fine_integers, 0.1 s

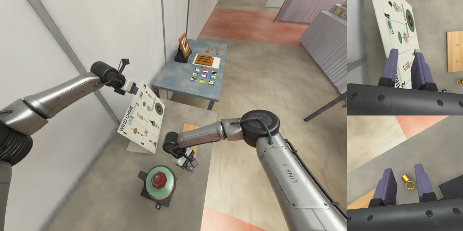R 378 -108 140, -42 -52 -74, -74 68 -5, 32. L 726 161 353, 46 -30 -84, -54 -84 0, 25. Base. Camera 234 -7 750, 61 -6 -79, -9 -100 0
37790,-10843,14010,9671,-22580,4331,3230,72573,16056,35341,27495,-8096,8166,2456,0,0,0

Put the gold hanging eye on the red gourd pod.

38199,-11576,11688,11674,-21630,5021,3230,72541,16045,35277,27494,-8096,8159,2456,2,0,0
